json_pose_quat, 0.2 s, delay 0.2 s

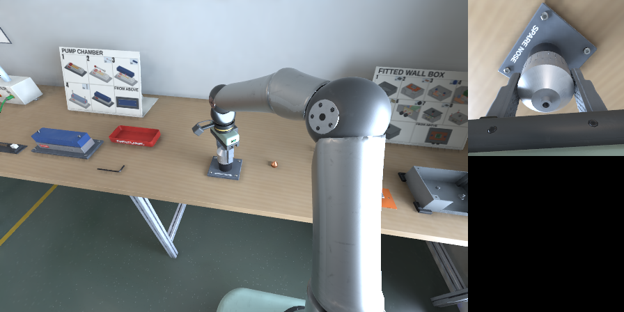R 511 281 78, 0 0 -100, 74 67 0, 56. Base. Head 10 46. Camera 12 163 594, 69 12 -72, 17 -99 0
{"arm": {"position": [0.511, 0.281, 0.078], "rotation": [0.000, -0.404, -0.915, -0.002], "gripper": 0.056}, "base": [0.000, 0.000, 0.000], "head": [0.168, 0.798]}

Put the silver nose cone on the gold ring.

{"arm": {"position": [0.511, 0.281, 0.077], "rotation": [-0.001, -0.657, -0.754, -0.002], "gripper": 0.046}}
